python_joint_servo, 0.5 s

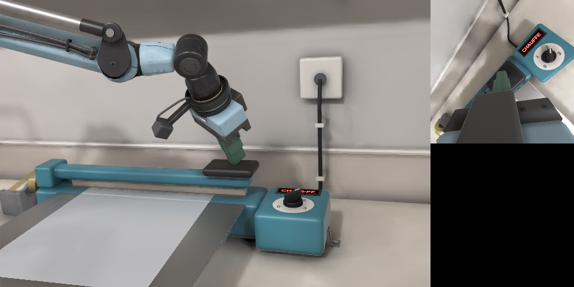R joints -15 38 108 30 77 -39, 494 242 149, 9 53 -84, 78 -56 -27, 0. Camera 718 -471 378, -33 90 -27, 94 32 -7
arm.servo_j([-0.264, 0.661, 1.891, 0.529, 1.339, -0.672])
arm.gripper.move(0.000)

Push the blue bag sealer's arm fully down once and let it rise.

arm.servo_j([-0.267, 0.629, 1.829, 0.523, 1.338, -0.668])
